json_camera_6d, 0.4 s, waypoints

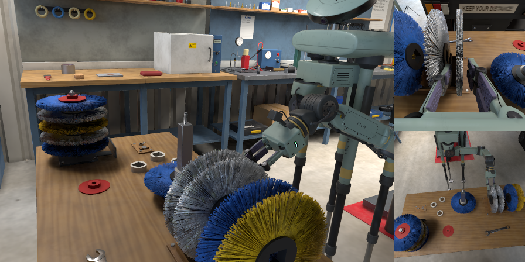R 121 94 735, -76 63 -18, -44 -29 85, 34. Base. Camera 502, 4 -95 -31
{"arm": {"position": [0.121, 0.094, 0.735], "rotation": [-0.478, -0.724, -0.497, -0.442, -0.291, 0.849], "gripper": 0.034}, "base": [0.000, 0.000, 0.000]}

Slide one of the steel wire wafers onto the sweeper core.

{"arm": {"position": [0.121, 0.094, 0.736], "rotation": [-0.478, -0.724, -0.497, -0.442, -0.291, 0.849], "gripper": 0.000}, "base": [0.000, 0.000, 0.000]}
